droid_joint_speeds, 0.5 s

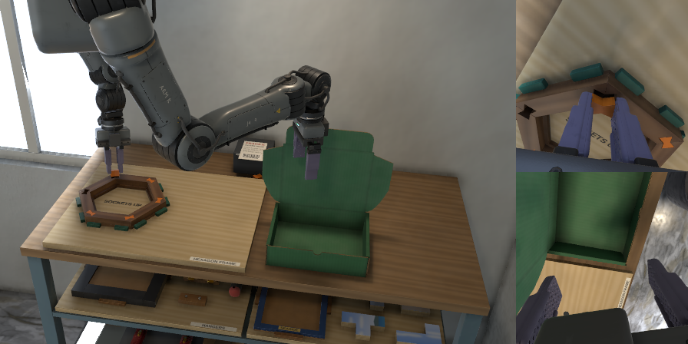R joints 15 -9 -30 80 -1 -98 32, 463 12 271, 0 0 -100, 0 -100 0, 94. L joints -50 45 -10 86 -32 -12 -26, -4 396 70, -4 -27 -96, 99 15 -8, 23. Torso joints 734. Base. Camera 64 -1164 1007, 20 83 -53, 98 -21 3

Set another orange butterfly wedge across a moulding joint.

[0.00, 0.00, 0.00, 0.00, 0.00, 0.00, 0.00, 0.00, -0.03, -0.04, 0.00, -0.02, 0.13, 0.05, -0.08, 1.00, 0.000, 0.000, 0.000, 0.000]
